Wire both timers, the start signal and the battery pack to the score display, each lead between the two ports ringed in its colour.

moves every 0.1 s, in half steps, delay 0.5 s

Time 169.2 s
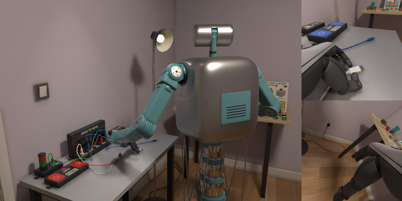C514 R634670685500600500462500592096t515488623i521606624m504606625e684602606 L479667599563577512518500402008t518470607i518438608m507457573e490600520

Lt503476485i503522483m500500497
Lt503475484i502524482m500500497
Lt504474483m500500497
Lm500500497
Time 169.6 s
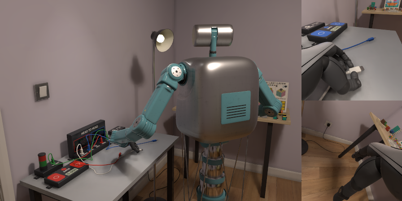C514 R634670685500600500462500592096t515488623i521606624m504606625e684602606 L479667599563577512518500402005t518469606i520441608m507457574e490600520

Lm500500497
hold
Lt503480487i504520487m500500498
L499504498t501492496i501508496m500500501
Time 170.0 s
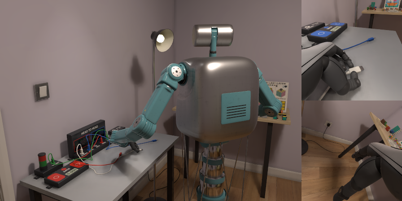C514 R634670685500600500462500592096t515488623i521606624m504606625e684602606 L479667599563577512518500402004t518468607i519441608m507457570e490600520

Lt500501500i500499500
hold
L500504500t499502500i500498500
Lt499503500i500497500
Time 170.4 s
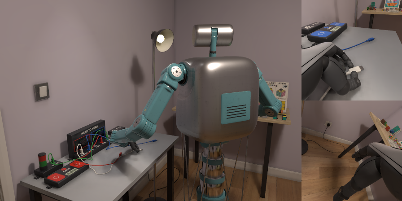C514 R634670685500600500462500592096t515488623i521606624m504606625e684602606 L479667599563577512518500402004t518468608i519441608m507457566e490600520

Lt499505500i499494500m500500501
Lt499504499m500500504
Lt500500499i499498499m500500505
Lt500496499i500504499m500500505
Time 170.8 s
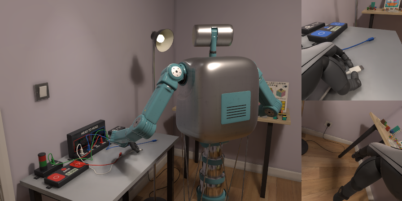C514 R634670685500600500462500592096t515488623i521606624m504606625e684602606 L478667599563577512518500402006t518469608i518439608m507457568e490600520

Lt500494500i500505500
Lt500495500i500505500
Li500505500
Lt500502499i500501499
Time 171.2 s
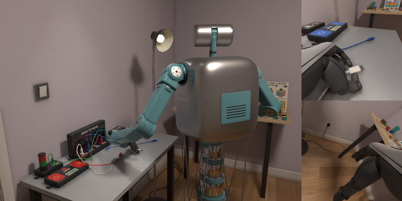C514 R634670685500600500462500592096t515488623i521606624m504606625e684602606 L479668599563577512518500402013t517474607i518434608m507457571e490600520

Lt501493496i502509495m500500499
Lt502483490i504517489m500500497
Lt503476486i505521485
Lm500500497
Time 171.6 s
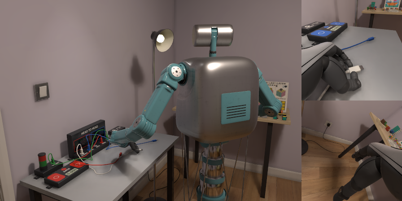C514 R634670685500600500462500592096t515488623i521606624m504606625e684602606 L478668599563577512518500402005t517468607i518439608m507457574e490600520

Lt503475484i505524483m500500497
Li506524483m500500497
Lm500500497
hold
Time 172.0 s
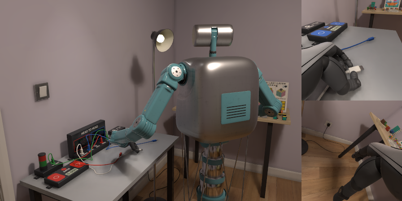C514 R634670685500600500462500592096t515488623i521606624m504606625e684602606 L478668599563577512518500402004t518468606i518440608m507457572e490600520

L500498500m500500497
L500488500499502505500
L499474505501504513500i506525482m500500497
L494452517504508523500
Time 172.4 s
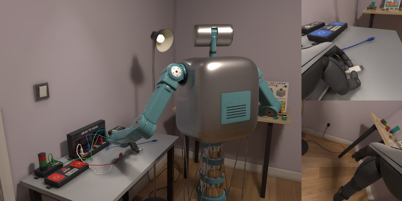C514 R634670685500600500462500592096t515488623i521606624m504606625e684602606 L478668599563577512518500402004t518467607i518440608m507457568e490600520

L486434532504510530500
L477432547504512535500m500499499
L471440557507512535500
L465448563507512535500
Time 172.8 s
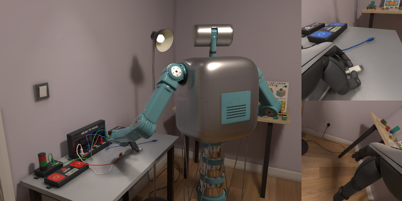C514 R634670685500600500462500592096t515488623i521606624m504606625e684602606 L478665599560580511516501401004t518467607i518440609m507457565e489598518

L463454567507512535500
L461460570507512535500
L459466571506512536500
L459470571506510536500
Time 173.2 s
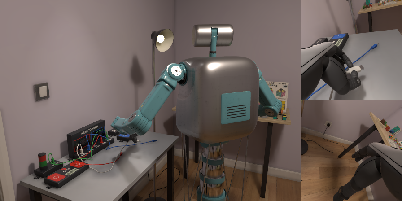C514 R634670685500600500462500592096t515488623i521606624m504606625e684602606 L473652608539592510507508401004t519467607i518440609m507456563e482593517

L459474571506510536500
L457480572507512535500
L455484573507512535500
L455488573506512536500
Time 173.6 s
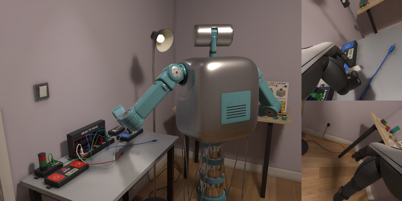C514 R634670685500600500462500592096t515488623i521606624m504606625e684602606 L464643623514598512494513401004t519467607i518440609m507456563e474591527

L454490572506512536500
L454496572506512536500
L454502572506512536500
L452510571507512535500
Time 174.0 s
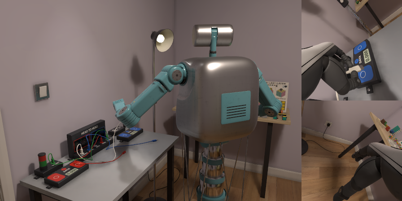C514 R634670685500600500462500592096t515488623i521606624m504606625e684602606 L453639639489598516482514403004t519467607i518440609m507456563e470592540

L450518568507512535500
L453530561506512536500
L458542554506512536500
L470550535506512536500
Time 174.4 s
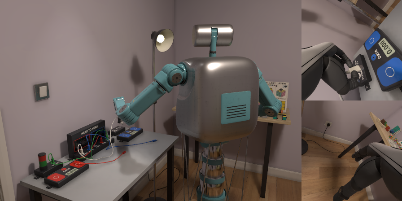C514 R634670685500600500462500592096t515488623i521606624m504606625e684602606 L442637656465591522470511405004t519467607i518440609m507456563e469594555

L483550518507510535500
L493540504506506525500
L497524499502504511500
L500512500
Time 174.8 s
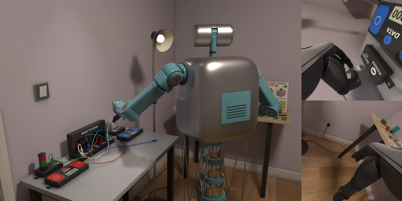C514 R634670685500600500462500592096t515488623i521606624m504606625e684602606 L431643670444578530459505409004t519467607i518440609m507456563e472594569

hold
hold
hold
hold
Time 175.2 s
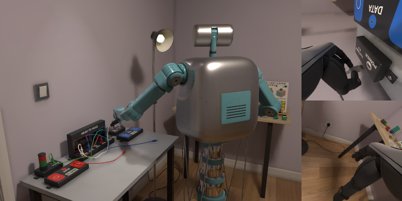C514 R634670685500600500462500592096t515488623i521606624m504606625e684602606 L428651672433565535453500412004t519467607i518440609m507456563e474596572

L502506499493506504500
L502510499486510508500
L502508499490508506500
hold
L500502500t500475482i506525480m500499500
hold
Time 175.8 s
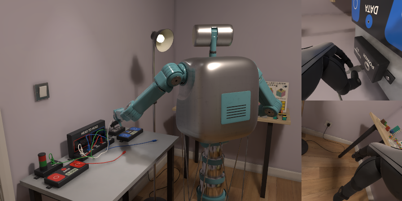C514 R634670685500600500462500592096t515488623i521606624m504606625e684602606 L428651672433565535453500412004t519467607i518440609m507456563e474595573

L501500502
hold
hold
hold
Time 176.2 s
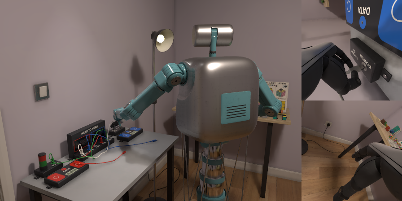C514 R634670685500600500462500592096t515488623i521606624m504606625e684602606 L428653672432565535449493414004t519467607i518440609m507456563e473594574

hold
L500500500507500496500
L500500500514498492500
L500502500514498489500
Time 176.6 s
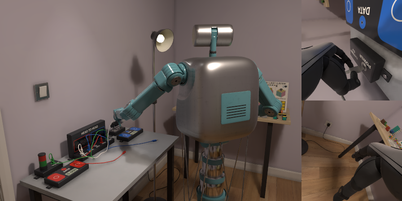C514 R634670685500600500462500592096t515488623i521606624m504606625e684602606 L428653672432565535449493414005t517467607i518440609m507455563e473594574

L500504500514498489500
hold
L499500498503498498500
hold
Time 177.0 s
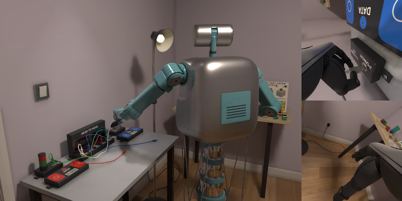C514 R634670685500600500462500592096t515488623i521606624m504606625e684602606 L428653672434565537449497414005t517467607i518440609m507455563e473594573

hold
L498502501502500499500
L498504501503498498500
L500506500
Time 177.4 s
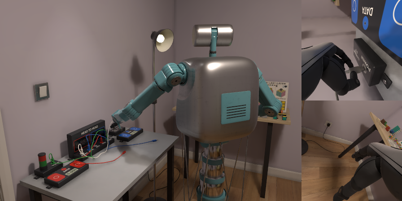C514 R634670685500600500462500592096t515488623i521606624m504606625e684602606 L429653672437566541450507414005t517467607i518440609m507455563e473594573

L502506499
L500508500t504476483
L500510500
L502508499
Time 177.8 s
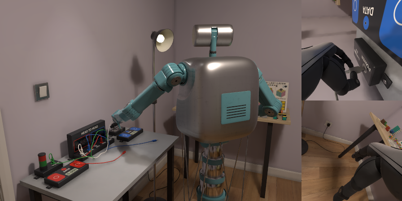C514 R634670685500600500462500592096t515488623i521606624m504606625e684602606 L428653672437566542451508413005t517467607i518440609m507455563e473594573

hold
hold
L501508497498494501500e506506499
L502508499500488500500e506508499
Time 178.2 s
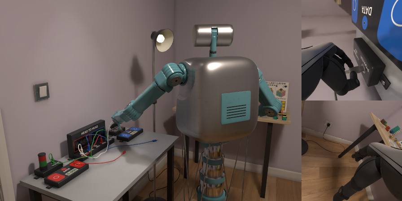C514 R634670685500600500462500592096t515488623i521606624m504606625e684602606 L428654672437565542452509413005t516467607i518440609m507455563e474595573

L502508499502492499500e503504498
L502510499503498498500e502502499
hold
hold
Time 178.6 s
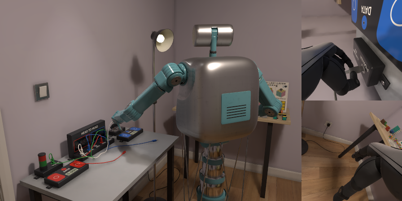C514 R634670685500600500462500592096t515488623i521606624m504606625e684602606 L428654672437565542452509413005t517467607i518440609m507455563e475595573

hold
hold
L503510498502500496500
L504512500509500495500e513510502
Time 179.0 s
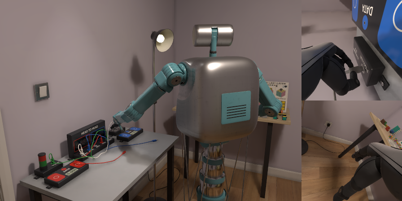C514 R634670685500600500462500592096t515488623i521606624m504606625e684602606 L428654672435565540457511411004t516467607i518440609m507455563e475596573

L504514500510500494500e524520504
L503514498510500494500e532526506
L504514500507502496500e525520506
L504514500
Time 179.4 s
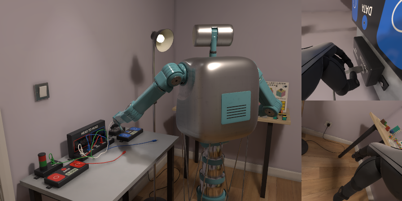C514 R634670685500600500462500592096t515488623i521606624m504606625e684602606 L428655672435565540456512411004t516467607i518440609m507455563e475596573

hold
hold
L507512503492500502500
L507514503487500506500
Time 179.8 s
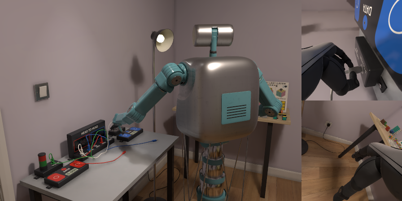C514 R634670685500600500462500592096t515488623i521606624m504606625e684602606 L428655672438564545458520412004t515467607i518440609m507455563e479599574

L508514505487500506500
L505516501488500503500
L504512500
hold
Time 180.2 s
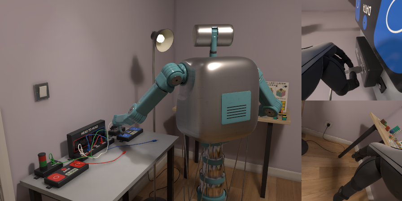C514 R634670685500600500462500592096t515488623i521606624m504606625e684602606 L428655672438564545457520412004t515467607i518440609m507455563e478599573

Lt507476484
hold
hold
hold
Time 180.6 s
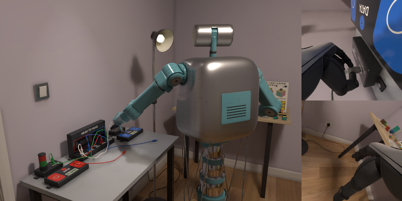C514 R634670685500600500462500592096t515488623i521606624m504606625e684602606 L428656672435565540457511411004t514467607i518440609m507455563e472593574

hold
hold
hold
L502506499498500501500
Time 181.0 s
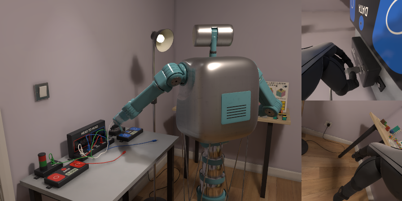C514 R634670685500600500462500592096t515488623i521606624m504606625e684602606 L428656672435565539457511411004t515467607i518440609m507455563e472593574

L502504499497500502500
L503502501
L500502500496500500500e504504500
hold
hold
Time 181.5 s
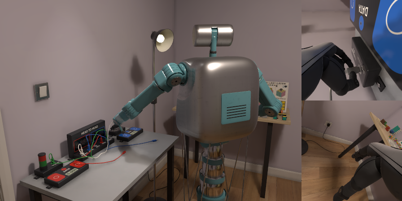C514 R634670685500600500462500592096t515488623i521606624m504606625e684602606 L428656672435565539457511410004t515467607i518440609m507455563e472593574

hold
L500500500
Lt506476484
hold
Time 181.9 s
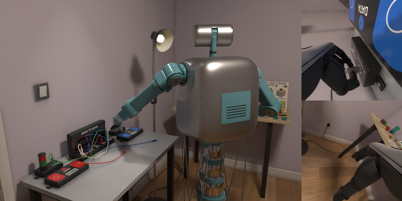C514 R634670685500600500462500592096t515488623i521606624m504606625e684602606 L428656672435566538456509410004t516467607i518440609m507455563e472593574

hold
hold
L500500500
hold
